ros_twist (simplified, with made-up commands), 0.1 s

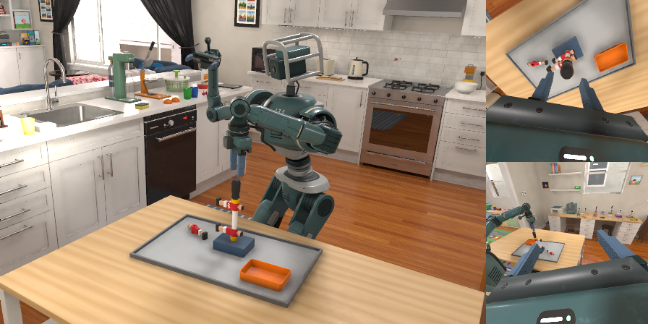R 298 -359 557, 67 73 -7, 73 -65 21, 110. L 478 361 298, 1 -2 -100, 10 99 -2, 50. Base. Camera 1136 1557 792, -47 -82 -32, -87 48 4

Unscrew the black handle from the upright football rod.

right_twist: {linear: {x: 0.000, y: 0.000, z: 0.000}, angular: {x: 0.00, y: 0.00, z: 0.00}}
right_gripper: {position: 0.110}
left_twist: {linear: {x: 0.000, y: 0.000, z: 0.000}, angular: {x: 0.00, y: 0.00, z: 0.00}}
left_gripper: {position: 0.050}
cmd_vel: {linear: {x: 0.000, y: 0.000}, angular: {z: 0.00}}
